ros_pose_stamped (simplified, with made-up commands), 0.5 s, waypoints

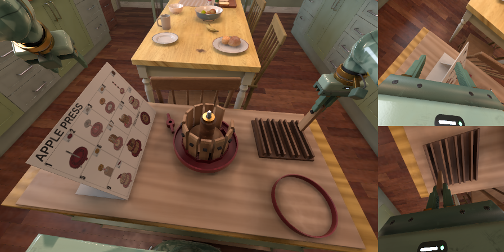R 607 -401 200, 1 0 -100, -3 100 0, 10. L 557 424 334, 52 24 -82, 43 -90 1, 72. Base. Head 7 52. Camera 161 9 596, 62 7 -78, 12 -99 0
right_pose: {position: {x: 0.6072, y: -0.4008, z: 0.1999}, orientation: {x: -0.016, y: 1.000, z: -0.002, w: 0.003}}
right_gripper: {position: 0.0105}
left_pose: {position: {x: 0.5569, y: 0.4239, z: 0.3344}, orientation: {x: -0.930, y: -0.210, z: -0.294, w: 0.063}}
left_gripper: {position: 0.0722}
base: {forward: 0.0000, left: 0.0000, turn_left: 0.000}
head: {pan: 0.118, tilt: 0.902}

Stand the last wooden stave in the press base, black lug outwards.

right_pose: {position: {x: 0.6013, y: -0.3651, z: 0.2602}, orientation: {x: 0.155, y: 0.988, z: 0.000, w: -0.002}}
right_gripper: {position: 0.0000}
left_pose: {position: {x: 0.5568, y: 0.4241, z: 0.3342}, orientation: {x: -0.930, y: -0.210, z: -0.294, w: 0.063}}
base: {forward: 0.0001, left: 0.0000, turn_left: 0.000}
